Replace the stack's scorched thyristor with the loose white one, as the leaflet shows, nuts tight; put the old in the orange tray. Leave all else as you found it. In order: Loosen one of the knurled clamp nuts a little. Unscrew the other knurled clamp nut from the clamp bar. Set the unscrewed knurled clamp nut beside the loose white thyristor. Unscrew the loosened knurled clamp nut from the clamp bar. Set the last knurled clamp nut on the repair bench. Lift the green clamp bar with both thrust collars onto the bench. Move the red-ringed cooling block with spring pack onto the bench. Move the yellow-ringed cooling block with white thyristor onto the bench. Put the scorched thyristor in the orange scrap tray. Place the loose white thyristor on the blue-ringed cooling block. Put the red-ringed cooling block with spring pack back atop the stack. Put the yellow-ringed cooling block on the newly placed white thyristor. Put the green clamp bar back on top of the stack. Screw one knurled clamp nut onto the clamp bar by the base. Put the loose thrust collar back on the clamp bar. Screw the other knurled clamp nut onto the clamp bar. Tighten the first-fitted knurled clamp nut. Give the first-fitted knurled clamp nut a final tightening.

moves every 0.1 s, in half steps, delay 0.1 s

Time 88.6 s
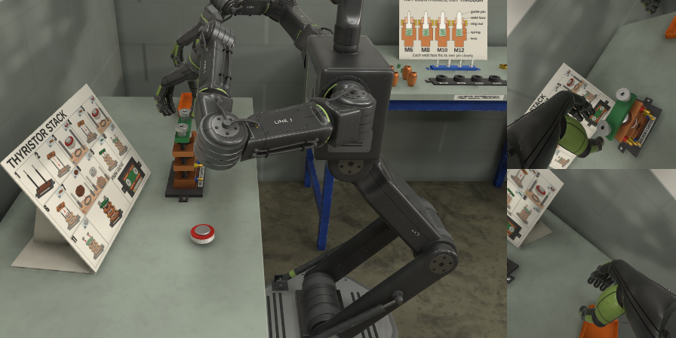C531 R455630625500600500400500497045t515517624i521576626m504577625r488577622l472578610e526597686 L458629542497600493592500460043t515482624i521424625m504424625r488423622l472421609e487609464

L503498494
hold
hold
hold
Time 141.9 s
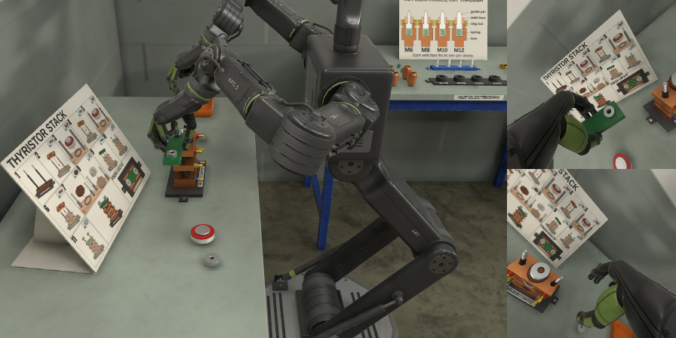C531 R459631573499600508400500495063t515508625i524586625m506586625r490541566l479539559e493575647 L459631495500600500600500499029t515475624i525430625m506430625r490458556l478459551e526596431

R492498397500498500500 L507512397
R494500409 L506524400500500500500i496523492r500499499l500499500
R496510435 L506538405
R498512466 L506552417
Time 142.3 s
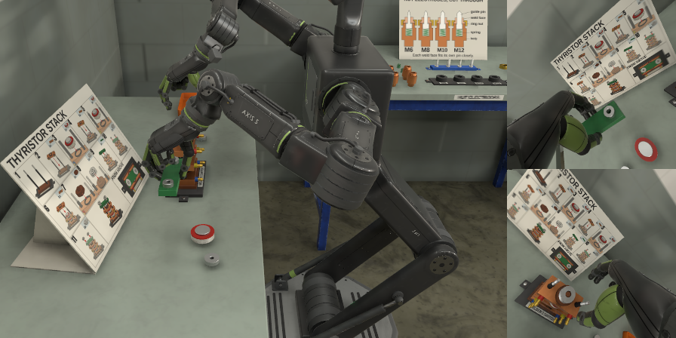C531 R458632553499600509400500494063t515508625i524586625m506586625r490541566l479539559e486573628 L460637472500600501600500499029t515475624i523430625m505430625r490457556l478458551e543606425

L506564428
R503500503499500499500 L506578439
L505590453
R501498501 L504594469500502500500
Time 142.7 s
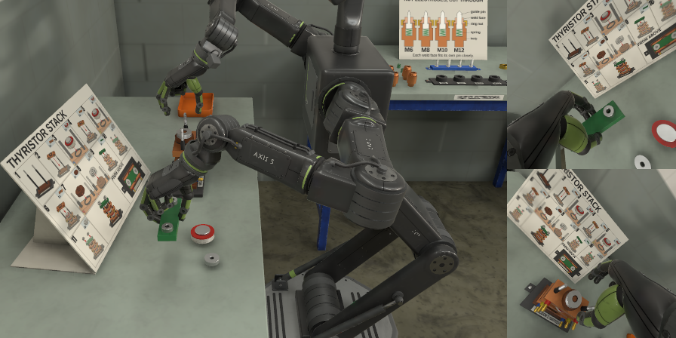C531 R458633552500600509400501494063t515508625i524586625m506586625r490541566l479539559e486574627 L460652459500600500600500499029t515475624i523430625m505430625r490457556l478458551e551611424

L502596479
L503586489
L504566499
L503542503
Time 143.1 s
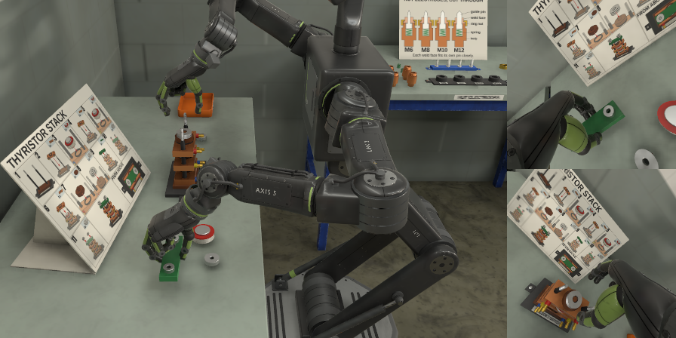C531 R457633552500600509400501494063t515508625i524586625m506586625r490541566l479539559e486574627 L460674455501600500600499498029t515475624i523430625m505430625r490457556l478458551e554614424

L503514503
L503498503
hold
hold
hold
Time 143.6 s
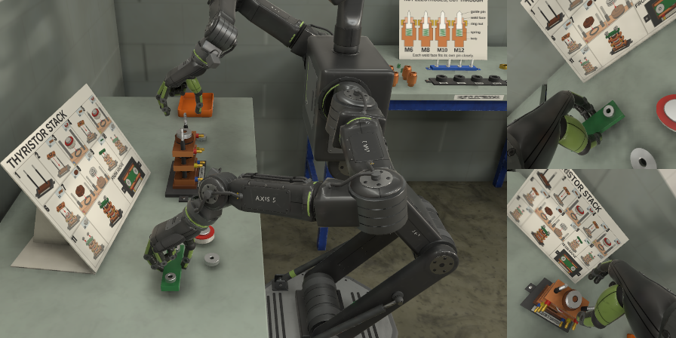C531 R457633552500600509400501494063t515508625i524586625m506586625r490541566l479539559e486574627 L460677455500600500600500498029t515475624i523430625m505430625r490457556l478458551e554614424

hold
R503498506 L500492506
hold
R503498506
hold
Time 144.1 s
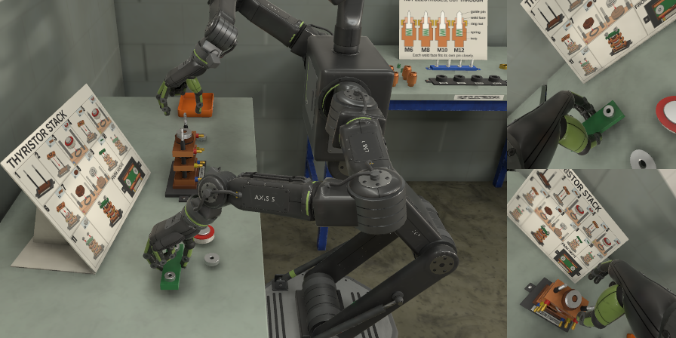C531 R457633552500600509400501494063t515508625i524586625m506586625r490541566l479539559e486574627 L460676455500600500600500498029t515475624i523430625m505430625r490457556l478458551e553614424

L503494503
hold
R503506503 L503502503499500501500
R503522503 L503512503
R503544503 L504518504500502503500
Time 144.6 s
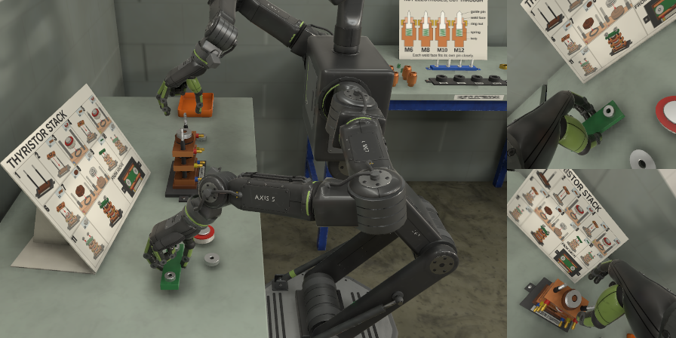C531 R457634552500600509400500494063t515508625i524586625m506586625r490541566l479539559e485575627 L460678455500600500600500498029t515475624i523430625m505430625r490457556l478458551e553614424

R501564501501500501500 L503518503
R501574501 L503514503
R503574500 L501510501499500501500t503460482m500520492
R503560503499500501500 L503504503
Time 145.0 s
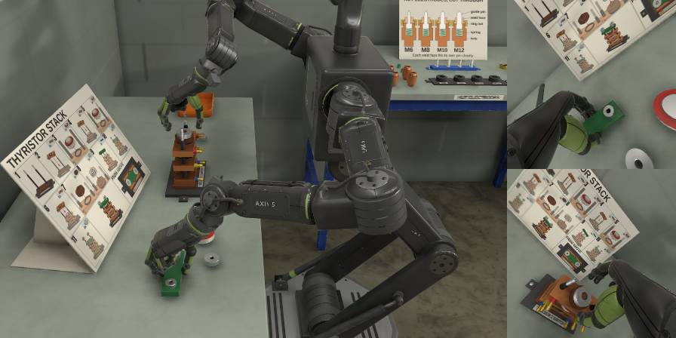C531 R457648552500600509400500494063t515508625i524586625m506586625r490541566l479539559e481582625 L460682456499600500600501497029t515475624i523430625m505430625r490457556l478458551e552614424

R503542503
R503524503
hold
hold
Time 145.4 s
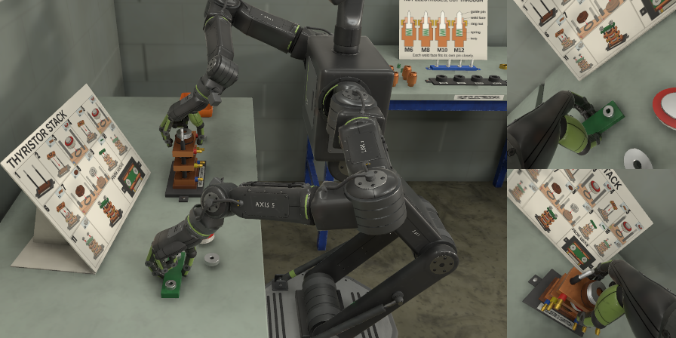C531 R458656552499600509400500494063t515508625i524586625m506586625r490541566l479539559e480585624 L460683456498600499600502497029t515474624i523430625m505430625r490457556l478458551e552614424

R501498501i500499500m500499500 Lt504462484i498522493
Rt500504500i500495500m500495500 L501502501t501481494i499511497m500510497
L501500501t500501500i500499500m500500501
Ri500495500m500495500 Lt500502500i500497500m500498500
Rt500504500i500495500m500495500 L503502500t500504500i500496500m500496500
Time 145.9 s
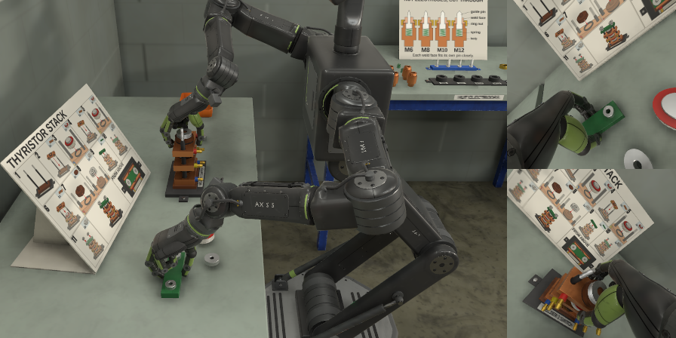C531 R458657552499600509400500494056t515511625i523582625m506582625r490541566l479539559e480585624 L460683456498600499600502497032t514476624i523428625m505429626r490457556l478458551e552614424

Rt500504500i500495500m500495500 Lt500513500i500489500m500488499r500501502l500501502
Ri501500500m500499500 Lt501522500i500484500m500481500r500501503l500501503
Rt500507499i500496499m500497499 Lt501523500i501485500m501488500r500502507l501502505
Rt501524496i499488498m500489497r500500497l500501498 Lt501519499i501494500r500500505l501501503
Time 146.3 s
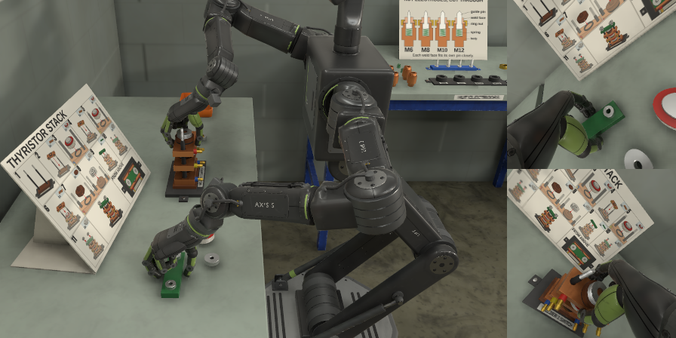C531 R457657552499600509400500494052t515513625i524580626m506579625r490541566l479539559e480585624 L460683456498600500600502497060t515490624i523415626m506414625r490458558l478459553e552614424

Rt503538489i498480496m500481494l501500497 Lt500511499i501500500r500501503
Rt504542486i498478495m499479493r500500497l501500497 Lt500499500i500501500m500502500r500501504l501501504
Rt504543486i498475495m499477493r500500497l501500498 L503500503t500475500i499508500m500509499r500501502l501501502
Rr500500497l500500498 Lt502457496i499516499m500517497r500499499l500500499
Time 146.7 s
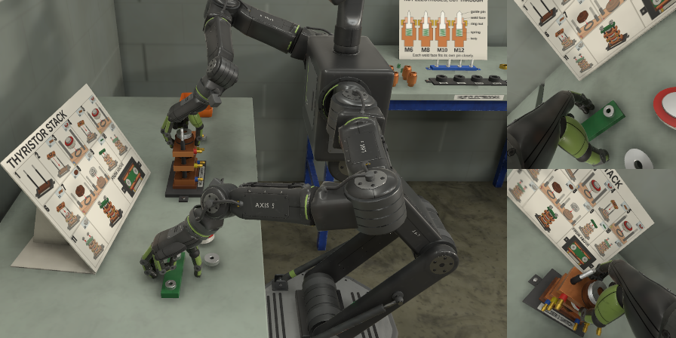C531 R458657552499600509400500494048t515516624i524578625m506578625r490540563l479539556e480585624 L460683456498600499600502497074t515501624i524412626m506413625r490460564l479461558e552614424

Rr500500497l500500498 Lt503451491i499521498m500520496r500500497l501500497
Rt504543485r500500497l500500498 L501498501t500510500i501493500m500492501r500500502l500500502
L501480501t499527501i501487500m500486502r500501503l500500502
R503494503r500501497l500501498 L501458501t498530501i501485500m500484502r500500502l500500502
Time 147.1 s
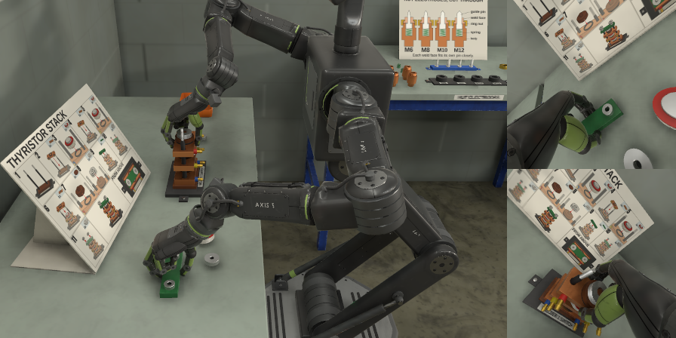C531 R457657552499600509400500494047t515515625i524578626m506577625r490540560l479539554e480585624 L460683456498600500600502497042t516478624i523420626m506421624r490460564l479461558e553614424

R503484503 L501428504t499511500i500495500m500494501r500500501l500500501
R501468501 L501406507t500499500i499500500m500500501
R501442501i497476494r500501499l500501499 L501394516i500502500m500502500l500500501
R501424501e518458507 L501394524i500502500
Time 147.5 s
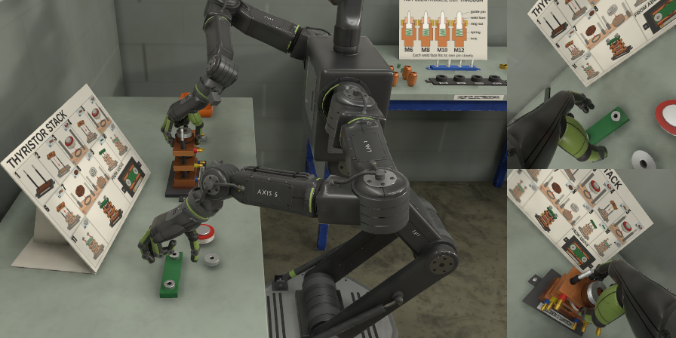C531 R457654552500600509400500494048t515515625i524578626m506577625r490541557l478540552e481583625 L460667456498600499600502497070t515496624i523411625m506411626r490460566l479461559e555614424

R501418501 L499398537
R501424501r499501499l500501499 L499404548497500500500
R501434501 L499412562496498498500e450472506
R501440507 L498422576e440460510
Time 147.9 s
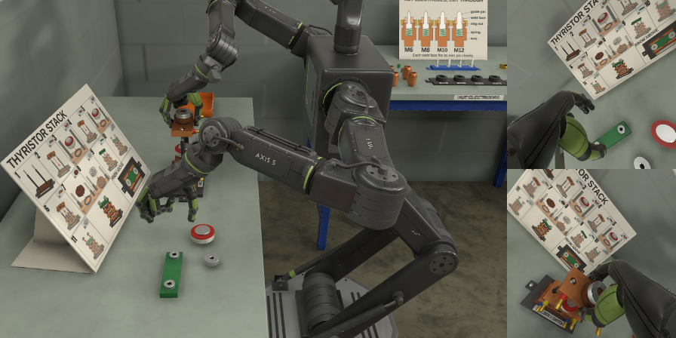C531 R457639552499600509400500494048t515515625i523578626m506577625r490542556l478542551e485575626 L460646465498600498600502497067t515494624i524413625m506412626r490460566l479461559e548610424

R491446531 L497436586497500500500
R480458558 L499450595496500498500
R470472584 L499462603496498498500
R462488600 L498474607497498500500
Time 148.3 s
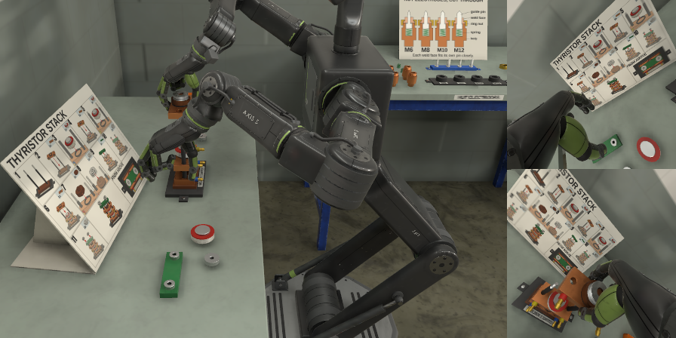C531 R455631558499600509400500494047t516515625i523578626m506577625r489543556l478542551e487574633 L459635480499600497600501498067t515494624i524413625m506412626r490460566l479461559e536602427

R461496607 L498484607497498500500e417448546
R461498604 L496490606497500500500e415446559
R462500602 L499494606496500501500e415450567
R464506601 L499498606496498501500e413456577
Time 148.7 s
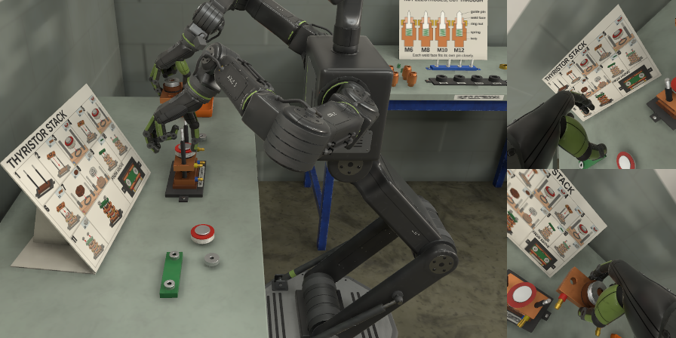C531 R445631582500600509400500494047t516515625i523578626m506577625r489543556l478542551e495581656 L458631506499600494600501499067t515494624i524413625m506412626r490460566l479461559e513588441

R465526597 L499498606497498500500e417462587
R467544587 L498498607497500500500e426464593
R476570567 L498498607497500500500e434466602
R483584546 L498498605497498500500
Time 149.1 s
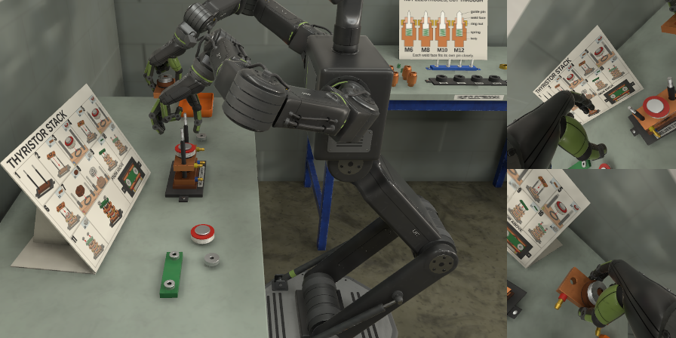C531 R437639602500600509400500494047t516515625i523578626m506577625r489543556l478542551e501590668 L458631529499600491600501500067t515494624i524413625m506412626r490460566l479461559e497580461

R492596524e497542511 L499498600497498500500
R497600508e490542504 L498498596497500500500
R501602499e484544498 L500506572497500500500
R504596496e483544494 L502512542
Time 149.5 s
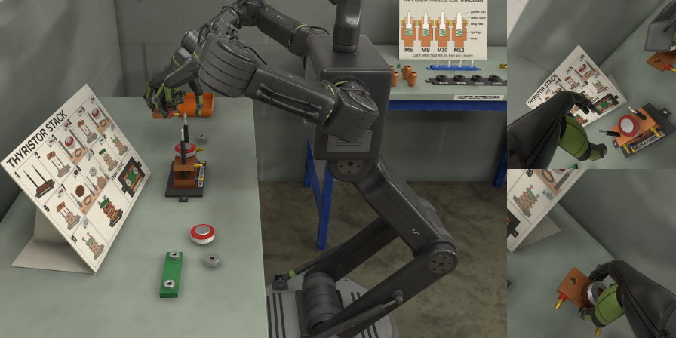C531 R435661607500600508400500494047t516515625i523578626m506577625r489543556l478542551e500600670 L457631551500599488600500501067t515494624i524413625m506412626r490460566l479461559e489576481

R504576496e485534490 L502508517
R504550496501502501500e487522490
R502518496
R503500497
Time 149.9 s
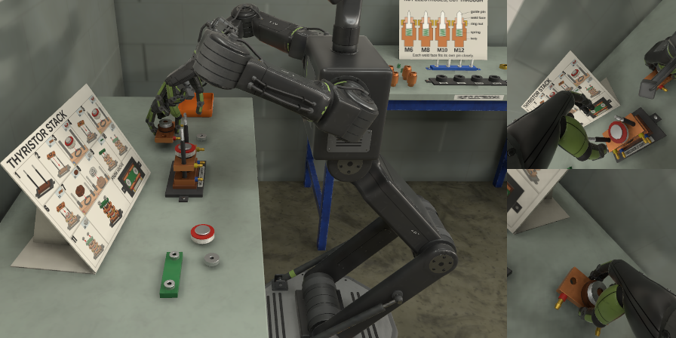C531 R436678607500600509400500495047t516515625i523578626m506577625r489543556l478542551e497605668 L457633555500599487600500501067t515494624i524413625m506412626r490460566l479461559e488577484

hold
hold
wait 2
R502490496t502543485 L503500494
R502490493 L504500493
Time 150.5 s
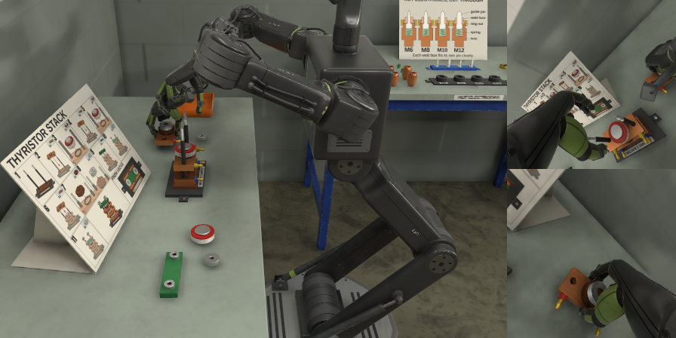C531 R436678607500600509400500495047t516515625i523578626m506577625r489543556l478542551e497605668 L457633555500599487600500501067t515494624i524413625m506412626r490460566l479461559e488577484

hold
hold
hold
R501502499 L503518500
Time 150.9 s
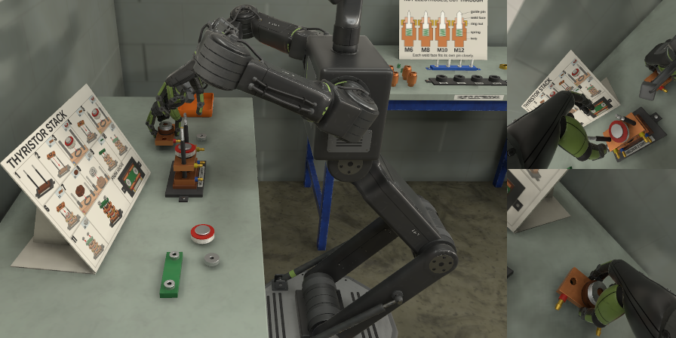C531 R436678606499600509400500495047t515515625i523578626m506577625r489543556l478542551e497605668 L457633554500599488600500501067t515494624i524413625m506412626r490460566l479461559e488577483

R501514499501498499500 L503544500
R501518499 L503576500
R501514499 L503596500e477544511
R501510499 L504604499e477550514
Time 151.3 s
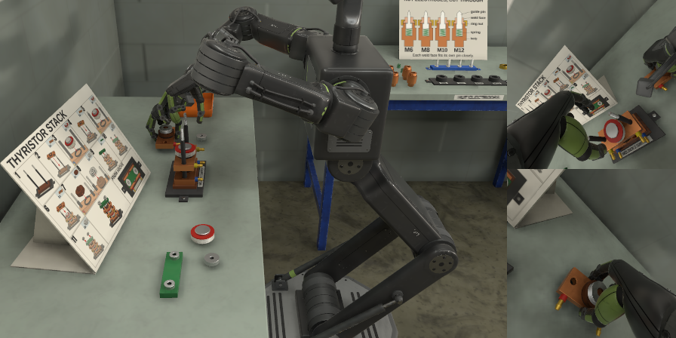C531 R436681607500600509400501494047t515515625i523578626m506577625r489543556l478542551e496607667 L457642555500599487600500501067t515494624i524413625m506412626r490460566l479461559e485582484

R501506499 L506598497e479554512
R504500499 L506578497e484544510
R504500499 L503550497
R504500499500500497500 L501524499
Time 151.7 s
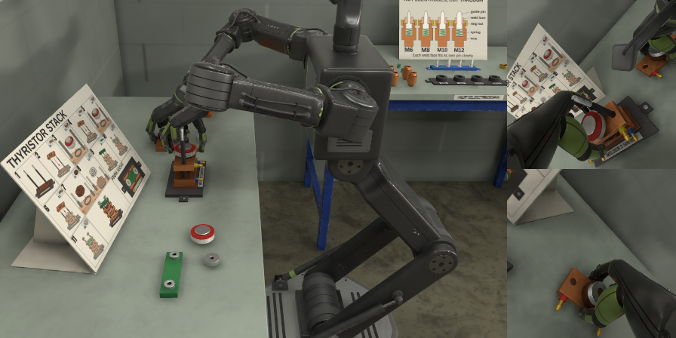C531 R435683607499600509400500494047t514515625i523577625m506577625r489543556l478542551e496608667 L457664555500599487600500501067t515494624i524413625m506412626r490460566l479461559e481593487

L501506499
hold
hold
R504504499t501523495i499488498m500488497 L501498499500502500500t500494500i500505500m500505500
Rt500499500i500499500m500499500
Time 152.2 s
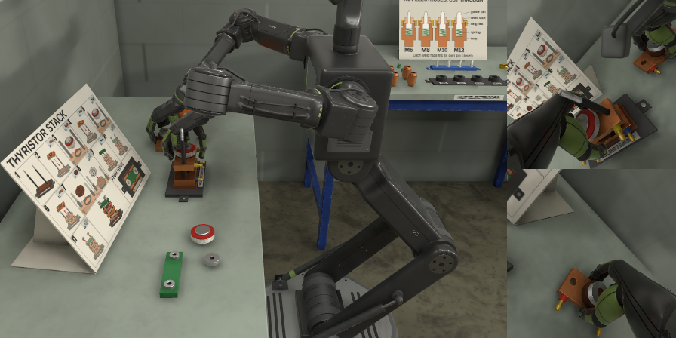C531 R435683607499600508400500494048t514515625i523577625m506577625r489543556l478542551e496608667 L457666555500599487600500501067t515494624i524413625m506412626r490460566l479461559e480594488

Rt500498500i500502500m500502500 Lt500494500i500505500m500505500
R503504500t500497500i500504500m500504500 Lt500495500i500505500m500505500
Rt500490499i500511500m500510499r500499502l500499501 Lt500496500i500505500m500505500
Rt501489499i501516500m500512500r501497503l501497503 Lt500496500i500499500m500505500
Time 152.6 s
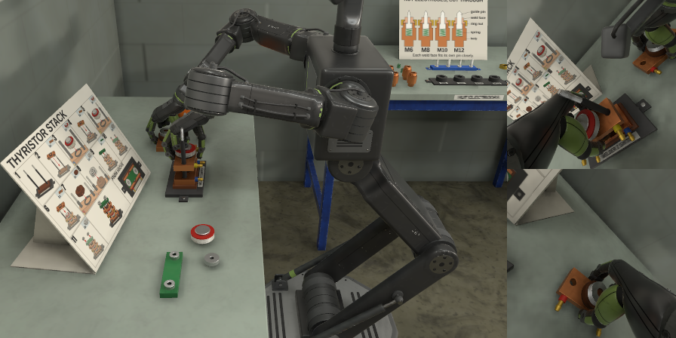C531 R435683607500600508400500494054t514511625i523579625m506580626r489542556l478542551e496608668 L457666555500599487600500500053t515487624i524419625m506419626r490460566l479461559e480594488

Rt501494500i501517500m500506500r500498506l500499504 L501498499t500496500i500499500m500500499
Rt501500500i501514499r500499504l501499503 Lt501485498i499508499m500508498r500500499l500500499
R501504499t500503501i501509499r500500503l501499505 Lt502470493i499517497m499516495r500500497l501500497
Rt500503500i501504499r500500502 Lt504458486i498524496m499523493
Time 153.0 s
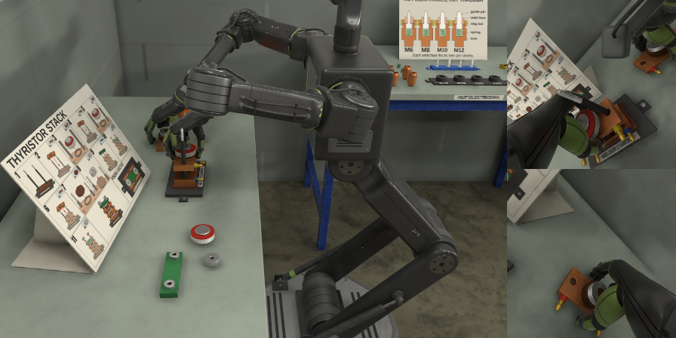C531 R435684607500600508400500494074t515503624i524596625m506589625r490540562l478540555e496608667 L457667555500599487600500500049t515484624i524419625m506420625r490460565l479461559e480594488

Ri500495501m501499500r500500502l500500504 L501496499501500501500i498522496r500500497
Rt500505500i500495501m501497500r500500503 Lt504457485i498523495m500523493r500500497l501500498
Rt501521499i499486502m500489499r500501501l500501499 Li498523495l500500498
Rt502535494i499479501m500483497r500501498l501500497 Lr500500497l500500498
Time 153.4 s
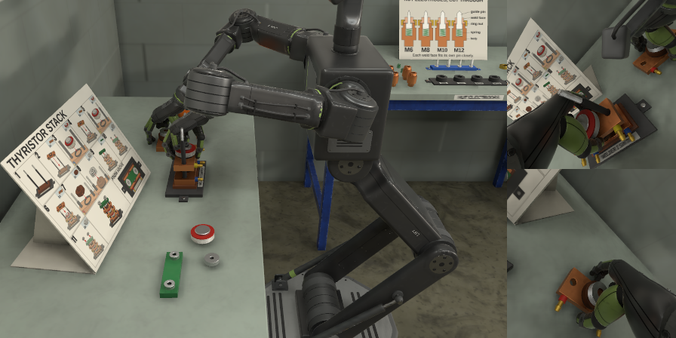C531 R435684607500600509400500494069t515507624i524596625m506587625r490540565l478539559e496608667 L457667555500599488600500500047t515483624i524421625m507421625r490460561l479461556e480594487

Rt502529495i499479500m500488498r500500497l501501497 Lm499523493r500500497l500500498
Rt501518496i499485499m500489498r500500497l501501498 L501494499
Rt498506499i500496499m500490499r500500497l501501498 L501476499r500499498l500499498
Rt497497500i501502500m500495500l500500498 L501450499
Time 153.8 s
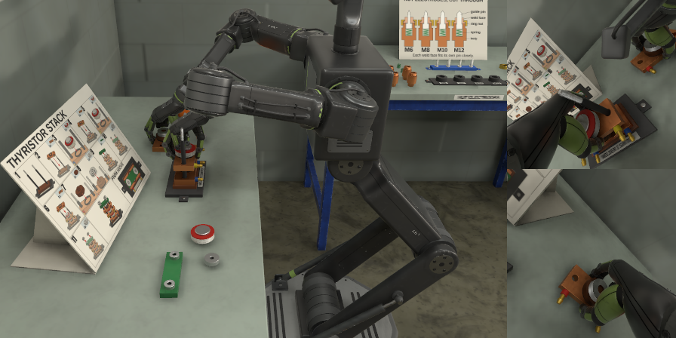C531 R435683606499600508400500494049t517520624i523585625m506583625r490541562l479540556e496608667 L457666555500599488600500500047t515483624i524421625m507421625r491460558l479461553e481593487

Rt498494500m500497500r500500497l500500498 L500418500
Rr500501499l500500499 L503394500r499499499l500499499e520446489
Rm500497500r500500502l500499502 L503390500e521446491
R506502500t500493500i500501500m500504500r500499504 L500398500e521450493
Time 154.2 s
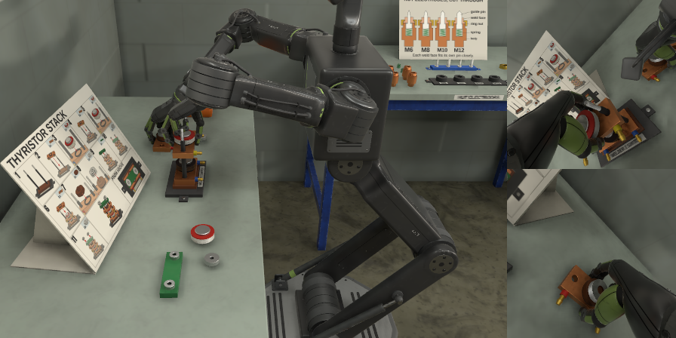C531 R435683607499600509400500494055t515514624i524585625m506583625r490541559l479541554e496608667 L457650555500599488600501500047t516484624i524421625m507421626r490459557l479459552e484584485

R504484499t500492500i500503500m500506500r500500503 L500412500r500499499l500499499e520460495
R504460499m500506500r500500502l500500502 L500422494e520466492
R501424499m500503500r500500502 L496438467e520478469
R503398497m500500501r500500502l500500502 L492450436e525490440
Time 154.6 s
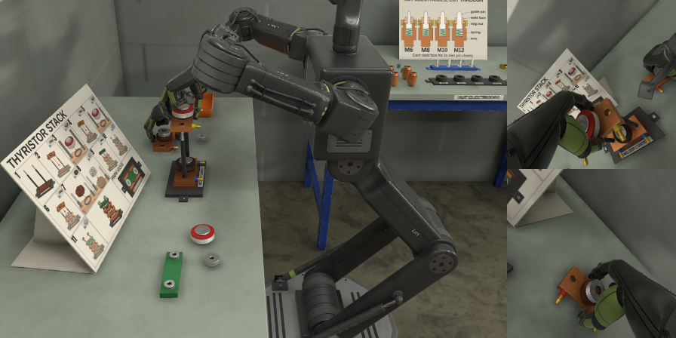C531 R435678607501600509400501494067t515506624i524588625m506589625r490540563l478539557e498604668 L457634554500599488600500500047t516484624i524421625m507421626r490458556l478458551e488577481

R503388494500500500500i500499500m500499500r500500502 L485472406e532506417
R503388494r500500502l500500502 L483488392e537518406
R504386490 L480496386e545526405
R509390483l501500501 L481496388e550528411
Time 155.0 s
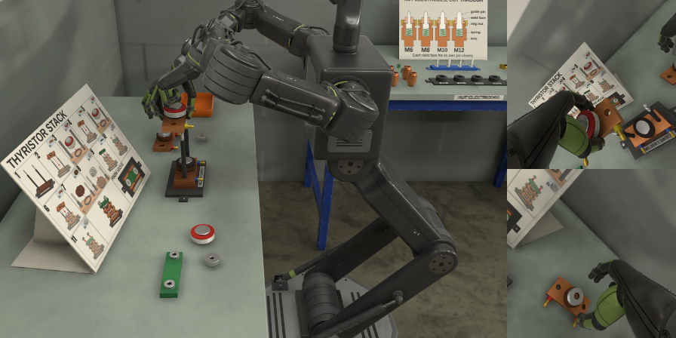C531 R435655606500600509400501494067t515506624i524588625m506588625r490540566l478539559e501594669 L453630534499599488600501500047t516484624i524421625m507421626r490458556l478458551e496580461

R518402464 L483500389499500499500e553532416
R524412444 L483504392e554534423
R533434424503502500500 L484520396e554540432
R539454410506502500500 L484538402e551544440
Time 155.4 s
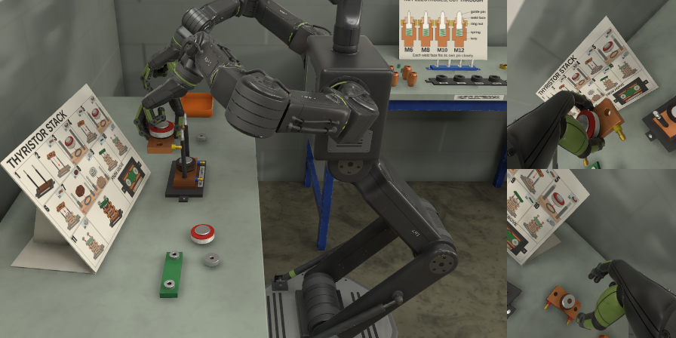C531 R439635597500600509400501495067t515506624i524587625m506588625r490540566l479539560e498584662 L448632510500599488600500500047t516484624i524421625m507421626r490458556l478458551e508588444

R542476402 L486560416e544548450
R542488399503500500500 L489576433e533548463
R543496401503502500500 L494590456e520548475
R543498401503502500500 L498596474e509542486
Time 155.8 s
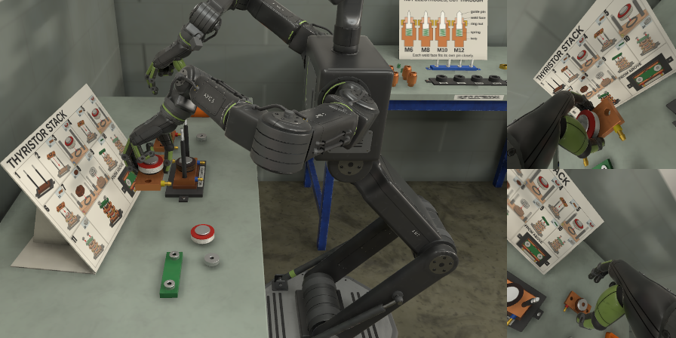C531 R447631576500599513400501495067t515506624i524587625m506588625r490540566l479539560e491576644 L445648493500599488600500500047t516484624i524421625m507421626r490458556l478458551e516599436

R545498402503500500500 L502602490e499540493
R542498408503500500500 L503598500e489534503
R533504430 L503578506e487528504
R522512457 L503552506e489522505
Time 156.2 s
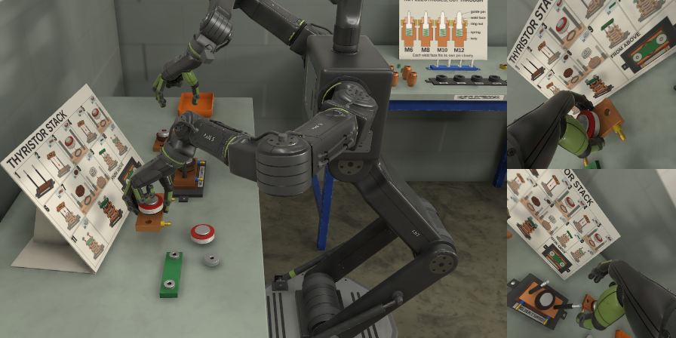C531 R456631555500599515400500496067t515506624i524587625m506588625r490540566l479539560e487572625 L444671490500599487600500500047t516484625i524421625m507421626r490458556l478458551e514607436

R512508483500500500500 L503520506t502457484r500499500e496510501
Le497504503
hold
hold
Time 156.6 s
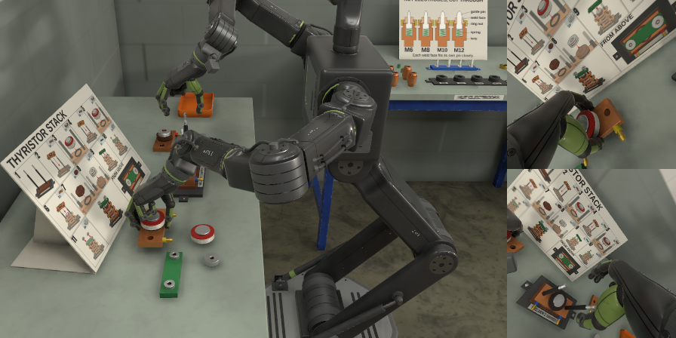C531 R457633552500599516400501496067t515506624i524587625m506588625r490540566l479539560e486572622 L444677490500599488600500501047t516484624i524421625m507421626r490457556l478458551e514609436

hold
hold
R503500503 L501490504
R503500506 L500490506
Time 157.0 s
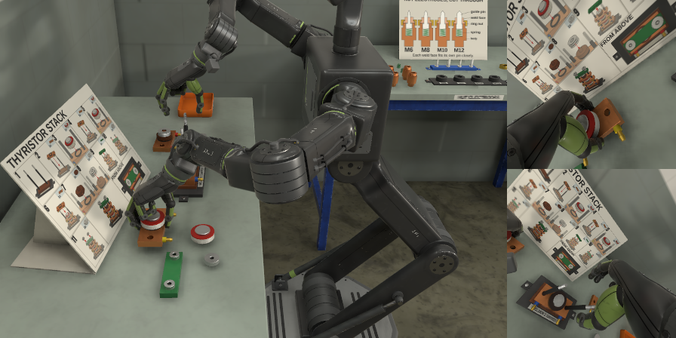C531 R457633551500599516400501496067t515506624i524587625m506588625r490540566l479539560e486572622 L444677490500599488600500501047t516484624i524421625m507421626r490457556l478458551e514609436

hold
L501490504
hold
hold
R503516503 L503500503496502501500
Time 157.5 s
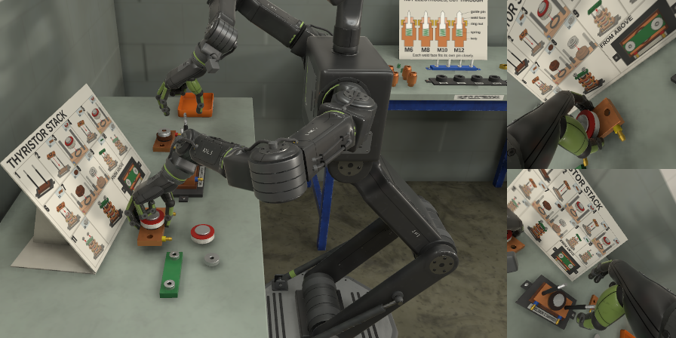C531 R457633552500599516400501496067t515506624i524587625m506588625r490540566l479539560e486572622 L444677491500599488600500501047t515484624i524421625m507421626r490457556l478458551e513609436

R503538503 L504510504494502503500
R501566504501502501500 L504516504493502501500
R503586503 L501514504493502501500
R503596503 L500510503496500501500
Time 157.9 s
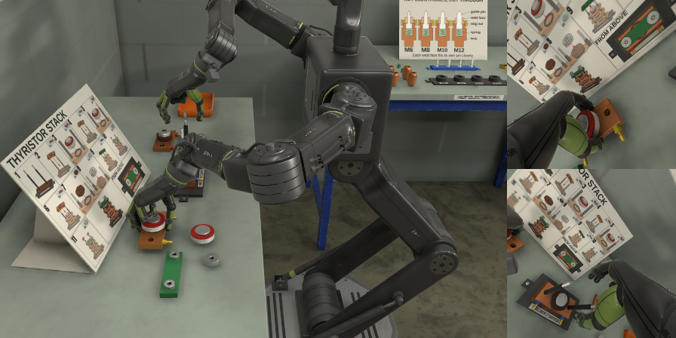C531 R457644552500599516400500497067t515506624i524587625m506588625r490540566l479539560e483578620 L444680491499599484600501499047t515484624i524421625m507421626r490457556l478458551e511611437

R503598503499500501500 L503506503
R503596503 L503500503
R503588503 L504498502
R501568501
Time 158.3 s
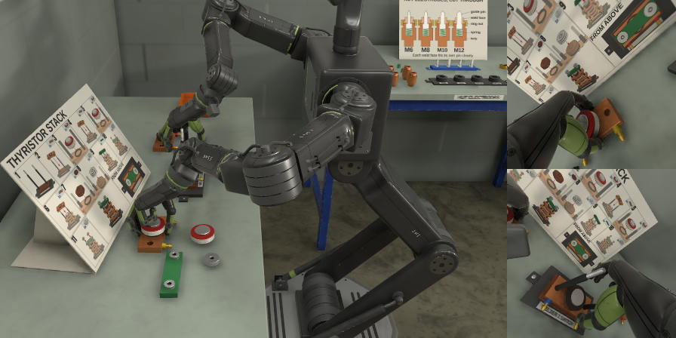C531 R458665552500599516400500497067t515506624i524587625m506588625r490540566l479539560e478589617 L444682491498598483600502499047t515484624i524421625m507421626r490457556l478458551e511611438

R501544501
R501522501
hold
hold
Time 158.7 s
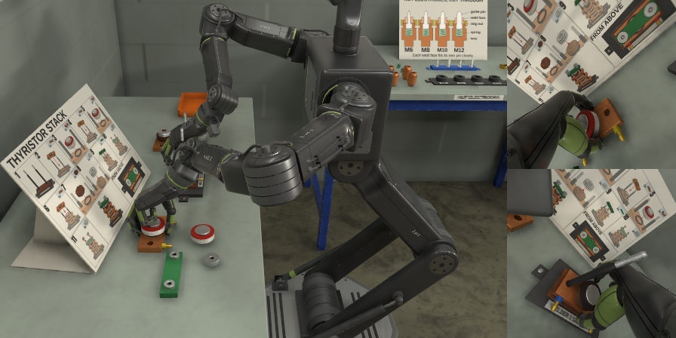C531 R457674552499599516400500497067t515506624i524587625m506588625r490540566l479539560e477593616 L444682491498599483600502499047t515483624i524421625m507421626r490457556l478458551e511611438

hold
Rt500507500i500495500m500495500 L503502500t501477495i499511499m499512497
Lt500501500i500501500m500501500
Rm500495500 Lt500502500i500498500m500498500
Rt500505500i500495500m500495500 Lt500503500i500496500m500496500
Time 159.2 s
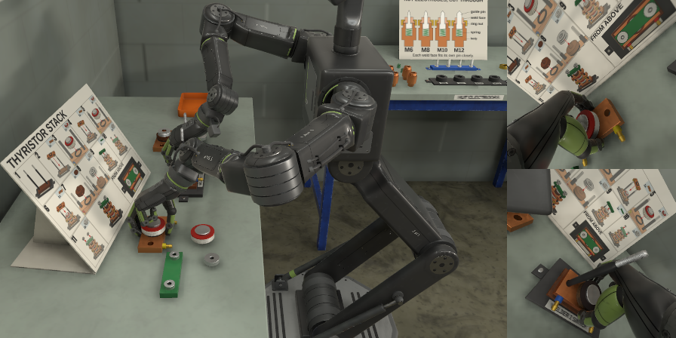C531 R458673552499599516400500497057t515511624i524583625m506584625r490540566l479539560e477593616 L444682491498599483600502499050t515486624i524420625m507420626r490457556l478458551e511612438

Rt500504500i500495500m500495500 Lt500511499i500489500m500490499r500501502l500501501
Rt500499500i500495500m500495500 L501502501t500513499i500485500m500489499r500502504l501503503
Ri500495500m500495500 Lt500508500i500485500m500496500r500501503l500501504
Rt501509499m500497499 Lt500501500i500489499r500501506l500501503
